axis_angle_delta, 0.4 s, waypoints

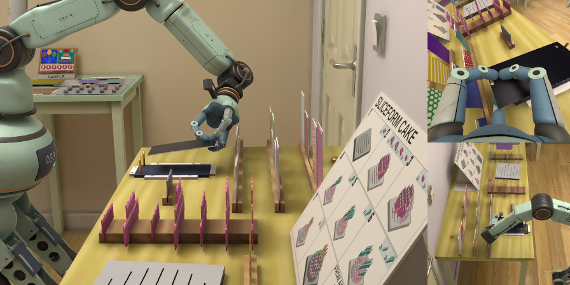R 519 -219 77, -23 -86 -46, -60 49 -63, 2, tips 0 -10 133, 9 4 133, -7 4 144. Base. Camera 602 -1570 463, -5 96 -27, 100 5 -2

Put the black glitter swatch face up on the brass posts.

position: -0.9 0.1 0.2; rotation: -0.06 -0.99 -0.13 0.8; gripper: 0.0; thumb: 0.0 0.0 0.0; index: -0.1 0.1 0.0; middle: 0.7 -0.4 -0.5
base: 0.0 0.0 0.0
